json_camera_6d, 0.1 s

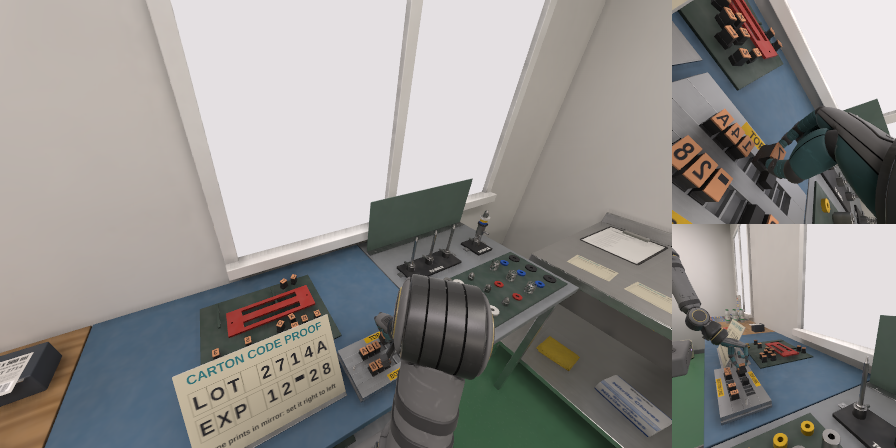R 143 326 731, 14 74 66, -44 -55 71, 8, tips 13 24 104, 13 53 105, 6 37 53. Base. Head -26 31. Camera 742, 0 -85 -52
{"arm": {"position": [0.143, 0.326, 0.731], "rotation": [-0.889, 0.386, -0.247, -0.437, -0.552, 0.710], "gripper": 0.008, "thumb": [0.013, 0.024, 0.104], "index": [0.013, 0.053, 0.105], "middle": [0.006, 0.037, 0.053]}, "base": [0.000, 0.000, 0.000], "head": [-0.461, 0.546]}

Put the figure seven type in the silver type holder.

{"arm": {"position": [0.141, 0.323, 0.731], "rotation": [-0.887, 0.339, -0.314, -0.451, -0.485, 0.749], "gripper": 0.000, "thumb": [0.015, 0.038, 0.100], "index": [0.015, 0.039, 0.100], "middle": [0.006, 0.037, 0.053]}, "base": [0.000, 0.000, 0.000], "head": [-0.461, 0.546]}
